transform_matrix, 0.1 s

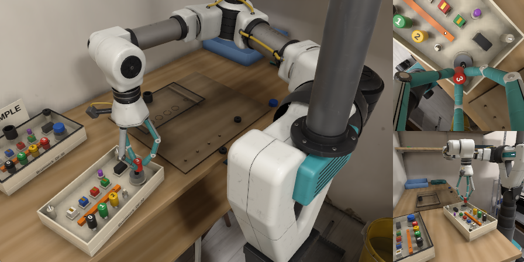R 406 45 98, 0 -1 -100, 39 -92 1, 17, tips 0 -14 199, 14 8 199, -13 8 200. Base. Camera -127 376 711, 54 -55 -64, -71 -70 0
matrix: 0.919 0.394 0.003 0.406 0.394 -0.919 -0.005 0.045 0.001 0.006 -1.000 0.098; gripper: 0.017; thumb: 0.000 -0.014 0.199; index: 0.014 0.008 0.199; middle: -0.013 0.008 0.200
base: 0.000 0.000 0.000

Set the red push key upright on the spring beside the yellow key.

matrix: 0.710 0.704 0.004 0.397 0.704 -0.710 -0.003 0.090 0.000 0.005 -1.000 0.098; gripper: 0.002; thumb: 0.000 -0.007 0.197; index: 0.005 0.003 0.196; middle: -0.003 0.002 0.197
